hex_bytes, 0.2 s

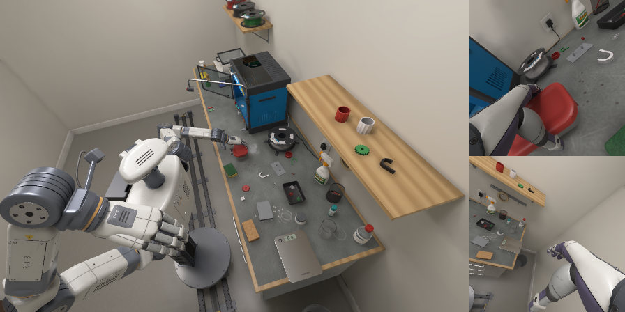R -217 450 168, 0 100 0, 100 0 -6, 96, tips 15 -12 123, 21 106 124, 4 106 125, -13 107 122, -28 104 102. L -89 1112 977, 11 99 3, -96 11 -26, 96, tips 17 5 125, 21 -111 120, 4 -102 126, -13 -107 121, -28 -106 101. Base. Camera 1176, -8 76 64, 99 11 0

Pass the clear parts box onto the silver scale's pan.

80080080080080080000080080080080080080080080080080080080080080080090E77B67B8008008002737F18047FF800800800800800800800800800800800800800800800
